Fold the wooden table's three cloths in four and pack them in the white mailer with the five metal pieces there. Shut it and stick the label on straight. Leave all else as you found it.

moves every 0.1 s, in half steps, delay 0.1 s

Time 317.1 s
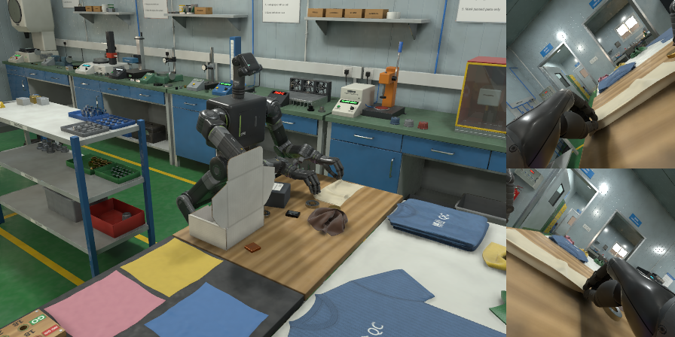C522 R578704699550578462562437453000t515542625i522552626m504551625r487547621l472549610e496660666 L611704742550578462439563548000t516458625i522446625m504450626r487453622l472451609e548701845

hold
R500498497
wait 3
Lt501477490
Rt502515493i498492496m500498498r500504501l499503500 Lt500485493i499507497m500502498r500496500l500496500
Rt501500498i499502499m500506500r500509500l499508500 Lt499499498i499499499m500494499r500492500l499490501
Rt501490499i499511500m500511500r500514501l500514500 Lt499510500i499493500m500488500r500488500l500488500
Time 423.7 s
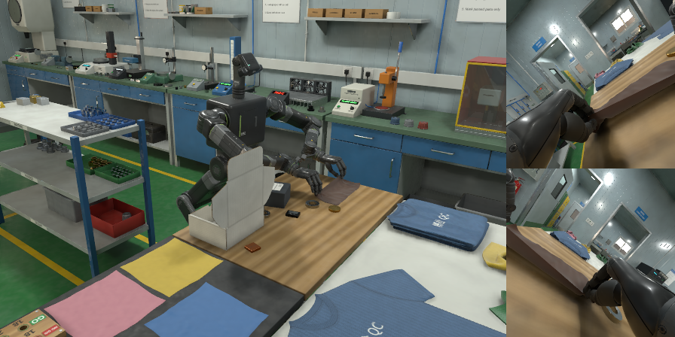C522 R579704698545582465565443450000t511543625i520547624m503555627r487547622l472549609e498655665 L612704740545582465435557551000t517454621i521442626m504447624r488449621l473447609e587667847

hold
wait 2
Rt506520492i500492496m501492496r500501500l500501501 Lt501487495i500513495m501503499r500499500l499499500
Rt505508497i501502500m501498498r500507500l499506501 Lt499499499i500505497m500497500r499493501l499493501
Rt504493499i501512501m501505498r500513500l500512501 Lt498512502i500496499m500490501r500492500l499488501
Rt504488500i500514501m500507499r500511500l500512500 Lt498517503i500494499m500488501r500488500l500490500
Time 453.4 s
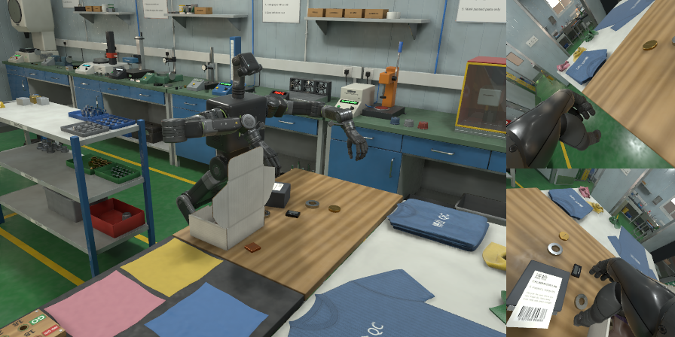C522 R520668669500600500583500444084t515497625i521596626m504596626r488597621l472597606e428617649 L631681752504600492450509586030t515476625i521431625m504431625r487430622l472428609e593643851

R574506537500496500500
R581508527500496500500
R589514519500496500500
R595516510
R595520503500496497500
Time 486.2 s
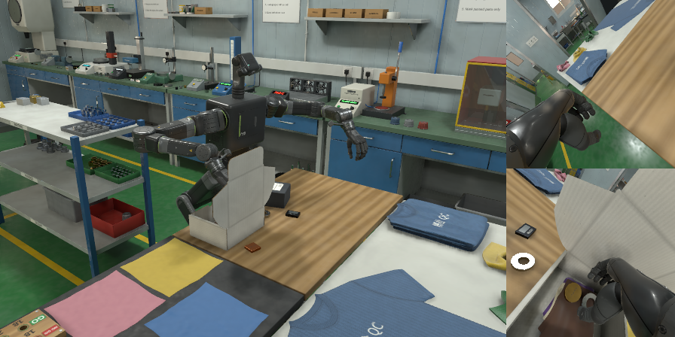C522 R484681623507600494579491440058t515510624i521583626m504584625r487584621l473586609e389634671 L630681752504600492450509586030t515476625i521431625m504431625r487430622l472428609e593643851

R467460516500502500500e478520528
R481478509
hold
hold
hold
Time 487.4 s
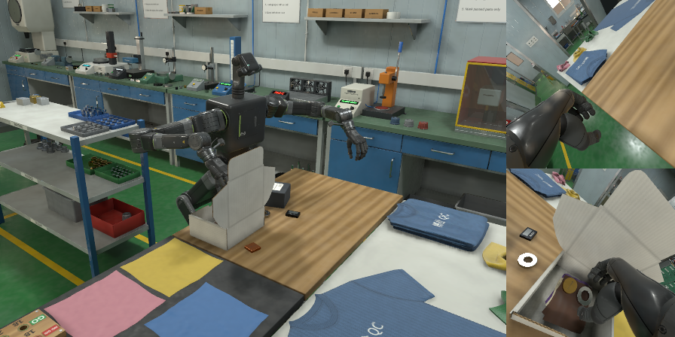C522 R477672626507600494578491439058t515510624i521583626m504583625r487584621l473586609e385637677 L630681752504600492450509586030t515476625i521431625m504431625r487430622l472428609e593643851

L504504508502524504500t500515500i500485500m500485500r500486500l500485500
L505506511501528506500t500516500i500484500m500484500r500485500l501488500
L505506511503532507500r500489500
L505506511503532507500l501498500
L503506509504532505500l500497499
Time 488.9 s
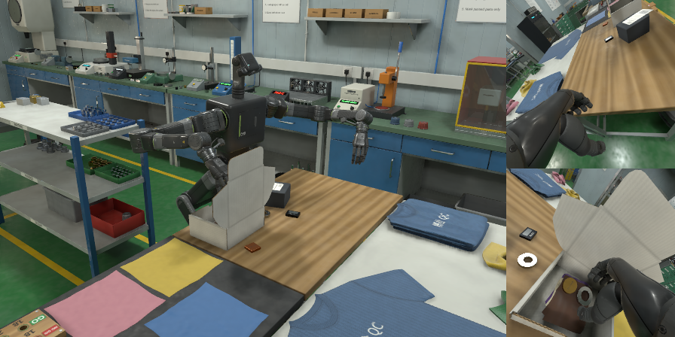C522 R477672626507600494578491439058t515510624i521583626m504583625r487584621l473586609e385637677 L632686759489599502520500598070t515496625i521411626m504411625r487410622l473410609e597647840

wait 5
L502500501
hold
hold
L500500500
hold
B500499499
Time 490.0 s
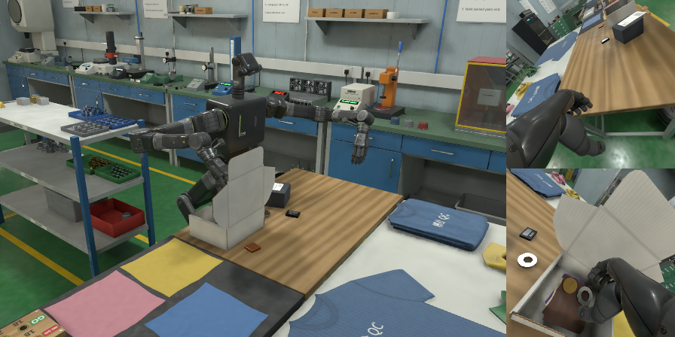C522 R477672626507600495578491439058t515510624i521583626m504583625r487584621l473586609e385637677 L632686759488599503523500597070t515496625i521411626m504411625r487410622l473410609e598648839

B503493490
B507483474
B511470456
B514460442
R495506489 B516454435
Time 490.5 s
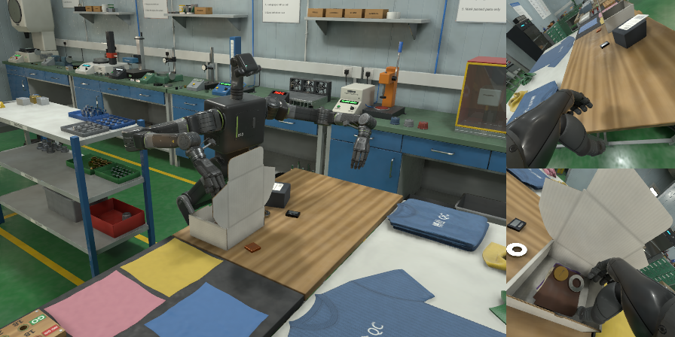C522 R462672619506600493573491432058t515510624i521583626m504583625r487584621l473586609e377637677 L628687739488599503531501595070t515496625i521411626m504411625r487410622l473410609e600648825

B516453433
B515458439
B512466450
B508477466
B504490485
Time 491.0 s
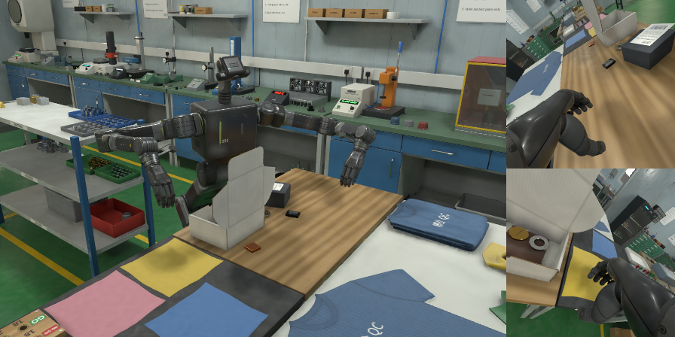C522 R420673605505600493557491418058t515510624i521583626m504583625r487584621l473586609e349637681 L607686687489599507551500586070t515496625i521410626m504410625r487410622l473410609e598648777

hold
hold
hold
hold
hold
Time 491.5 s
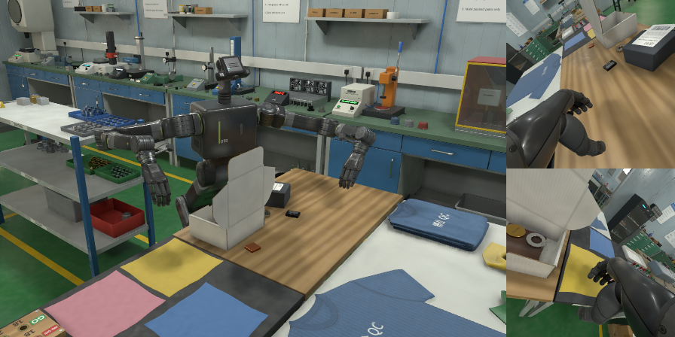C522 R418672606505600492556491418058t515510624i521583626m504583625r487584621l473586609e346637682 L606686685489599506552500586070t515496625i521410626m504410625r487410622l473410609e598648771

hold
hold
hold
B500499499
B502495492
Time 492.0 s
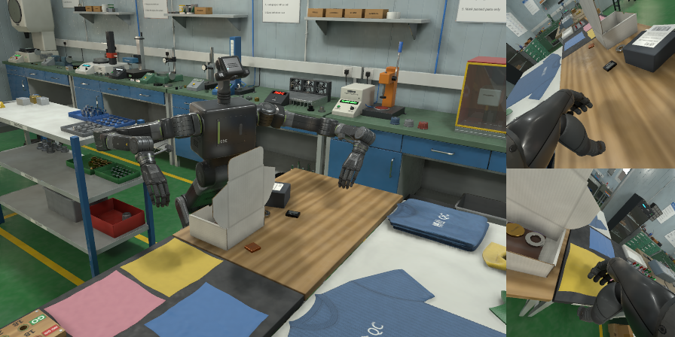C522 R418672605505600493556491418058t515510624i521583626m504583625r487584621l473586609e345637682 L606686685489599506552500586070t515496625i521410626m504410625r487410622l473410609e598648771

B506486478
B509476462
B512466448
B515458436
B517453429
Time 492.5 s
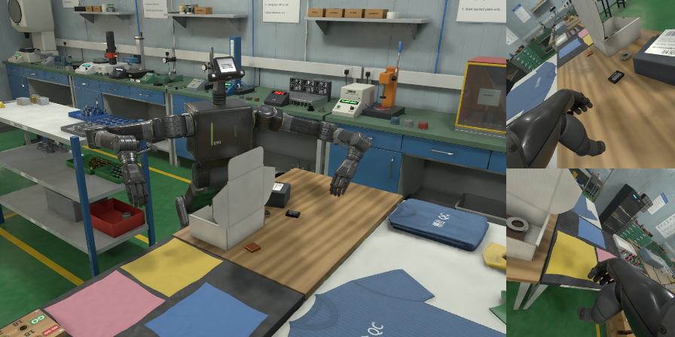C522 R390672603504600492544491410058t515510624i521583626m504583625r487584621l473586609e329637689 L587686655490599507563501577070t515496625i521410626m504410625r487410622l473410609e591648741

B517451425
B516451426
B515454429
B514459436
B512467448
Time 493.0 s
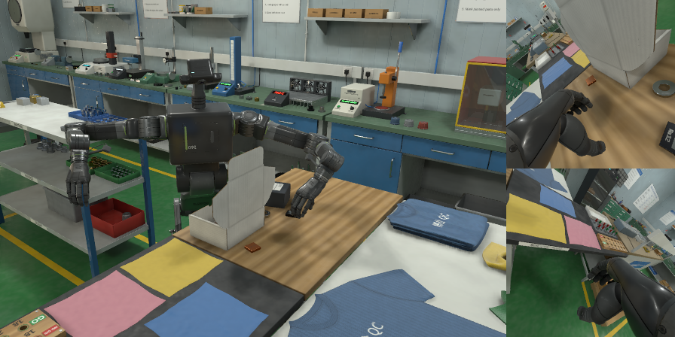C522 R342673607502600492521491403058t515510624i521583626m504583625r487584621l473586609e306637703 L547686611492599510580500560070t515496625i521410626m504410625r487410622l473410609e574648699

B509476463
B506486478
hold
hold
hold
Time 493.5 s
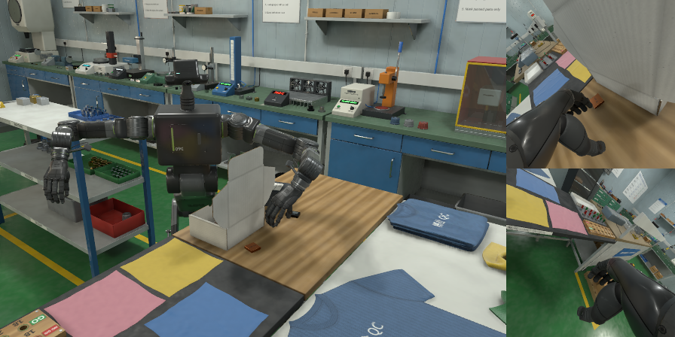C522 R324673612501600491512491401058t515510624i521583626m504583625r487584621l473586609e295637713 L528686597494599511585500553070t515496625i521410626m504410625r487410622l473410609e560648678

hold
hold
hold
hold
hold
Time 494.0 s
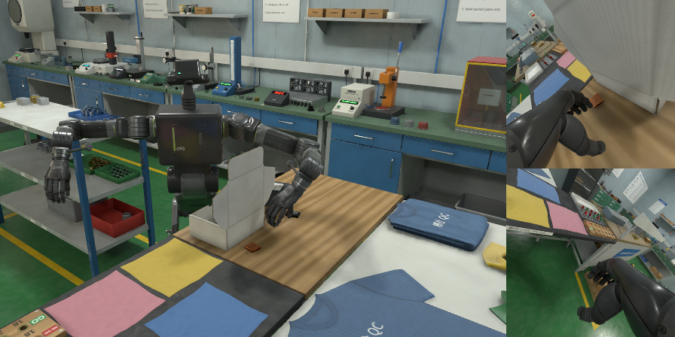C522 R325673612501600491512491401058t515510624i521583626m504583625r487584621l473586609e295637713 L528686598493599510585500553070t515496625i521410626m504410625r487410622l473410609e560648678

L490500490
L475502480
L460506467
L453508462499502502500
L449514462
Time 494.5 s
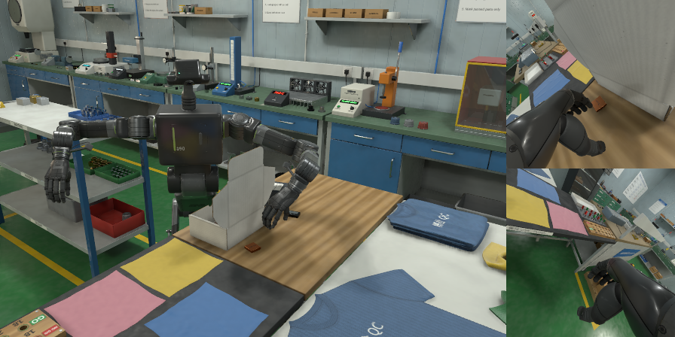C522 R325672612501600491512491401058t515510624i521583626m504583625r487584621l473586609e295637713 L523687593493599510585500553070t515496625i521410626m504410625r487410622l473410609e558649675

L451518466
L456522472499500502500
L458524476
L462528481499500502500
L463530484499502502500
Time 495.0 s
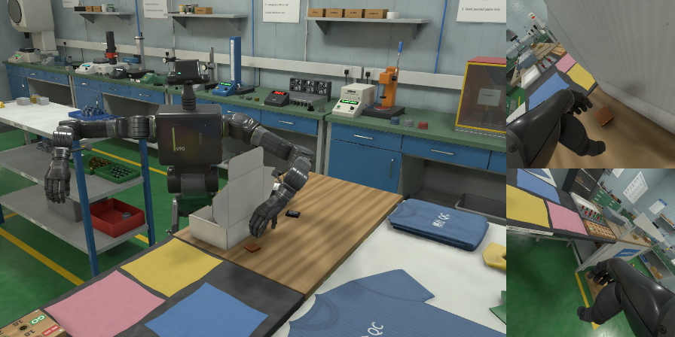C522 R325672612501600491512491401058t515510624i521583626m504583625r487584621l473586609e295637713 L512692586492599510586502552070t515496625i521410626m504410625r487410622l473410609e553652667

L466536489
L470542494
L475540497
L483532500
L491518499
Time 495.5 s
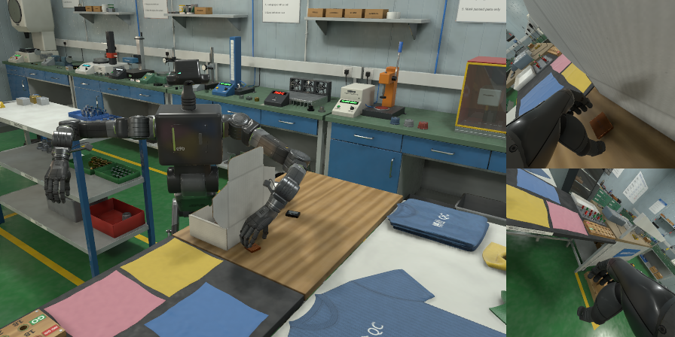C522 R325673612501600491512491401058t515510624i521583626m504583625r487584621l473586609e295637713 L504701584491599510586502551070t515496625i521410626m504410625r487410622l473410609e549657664

hold
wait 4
L502498501
L503498502
hold
L502498501
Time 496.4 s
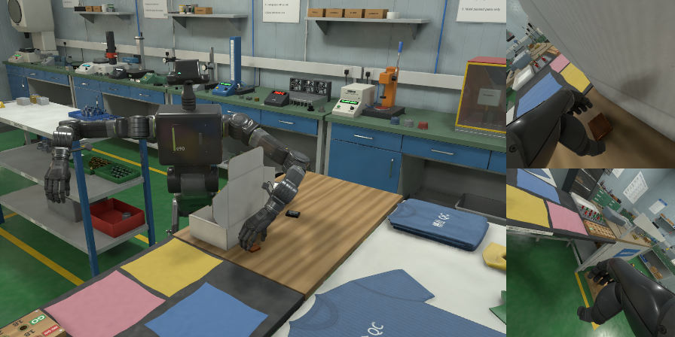C522 R325672612501600491512491401058t515510624i521583626m504583625r487584621l473586609e295637713 L504703584491599510586503551070t515496625i521410626m504410625r487410622l473410609e548658664

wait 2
L502506501
L502512501502500501500e500498500
L500518503
L502516501
L500518503
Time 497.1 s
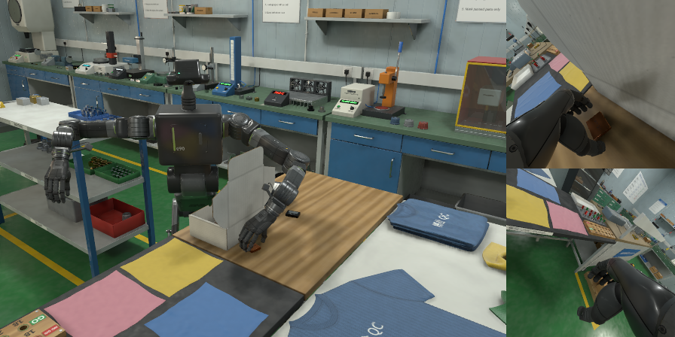C522 R325672612501600491512491401058t515510624i521583626m504583625r487584621l473586609e295637713 L504705584491599510586503551070t515496625i521410626m504410625r487410622l473410609e548658664

L500516503
hold
hold
hold
Lt500498500i500502500m500503500r500503500l499501500
Lt500492500i500508500m500508500r500508500l499507500
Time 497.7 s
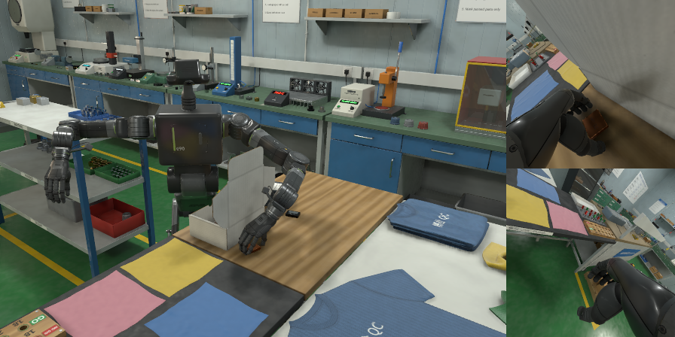C522 R325672612501600491512491401058t515510624i521583626m504583625r487584621l473586609e295637713 L504708585491599510586503551070t515496625i521410626m504410625r487410622l473410609e548659664

Lt500489500i500511500m500512500r500512500l499510500
Lt500489500i500511500m500512500r500512500l500508499
L500500500t500490500i500512500m500512500r500512500l500508499
Lt500490500i500511500m500510500r500507500l500504500
Lt500491500i500501500m500505500r500505500l500505500
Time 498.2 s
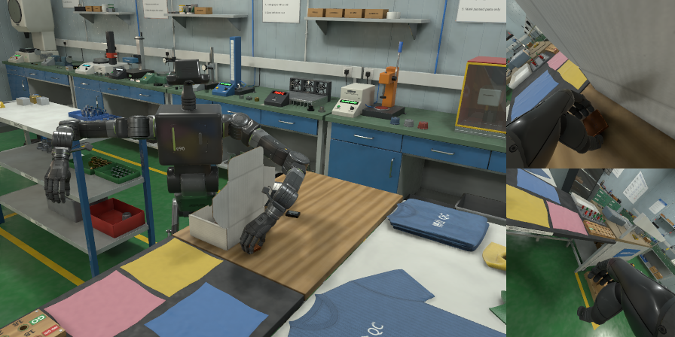C522 R325672612501600491512491401058t515510624i521583626m504583625r487584621l473586609e295637713 L504708585491599510586503551044t515484625i521424626m504425625r487425622l473422609e548659664

Lt500497499i500503499m500500499r500505500l500506500
Lt501487497i500508498m500502499
Lt502478494i499514497m500506498
Lt502474494i499515497r500504499
Lt502474493i499517496m500508498
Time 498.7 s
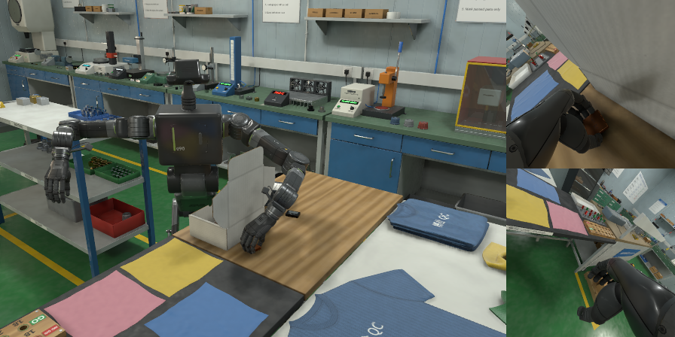C522 R325672612501600491512491401058t515510624i521583626m504583625r487584621l473586609e295637713 L504708584491599510586502551040t515481624i521426625m504428625r487431622l472430609e548659664

Lt502475494l500502500
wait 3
L504480501
L508462499
L514438498
L517430500
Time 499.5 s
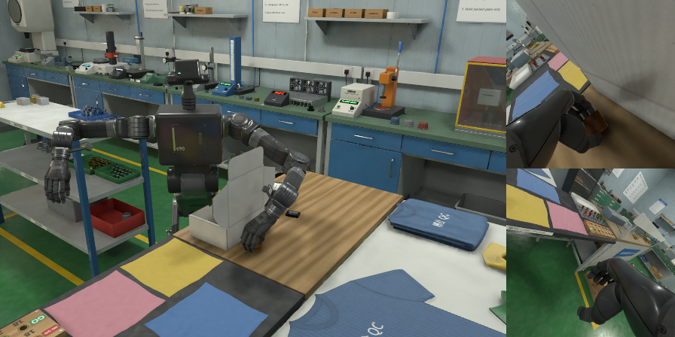C522 R325673612501600491512491401058t515510624i521583626m504583625r487584621l473586609e295637713 L504705584491599510586502551039t515481624i521427625m504428625r487432622l472432609e548658664

L527426507t501474493
L537428514
L547436523
L551444528
L555452533500498497500
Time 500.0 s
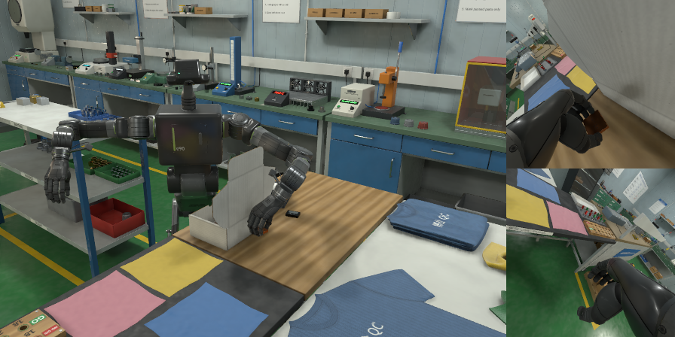C522 R325672612501600491512491401058t515510624i521583626m504583625r487584621l473586609e295637713 L511689586491599510586503551038t515481624i521427625m504428625r487432622l472432609e552652666

L556458534496494495500e533472540
L556464539496494495500e534472548
L556470542496494495500
L549480539497494493500t500475494m501508498
L538488529
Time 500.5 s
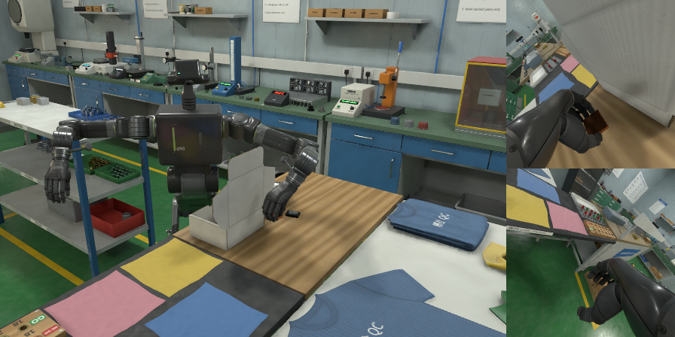C522 R325672612501600491512491401058t515510624i521583626m504583625r487584621l473586609e295637713 L524680594494600507584501554038t515481624i521427625m504428625r487432622l472432609e560646676

L523492516
L510496507500500500500
hold
Lt502479494i500509499m500509498r501503499
Lt500514505i501490504m499497502r500497500l500497500
